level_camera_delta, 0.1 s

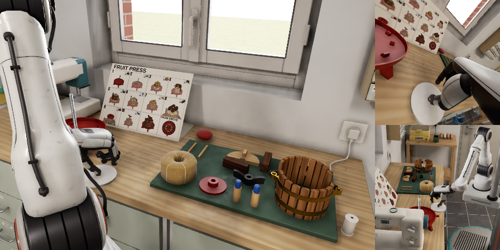R -267 546 821, 19 97 15, 78 -24 58, 22, tips 22 36 177, 22 96 178, 8 62 106, -14 57 94, -30 55 84. Base. Camera 582, 1 42 91, 100 -3 0

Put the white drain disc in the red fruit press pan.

R496503484499503499504t500496501i500500500m500500500r500500500l500500500 B500500500
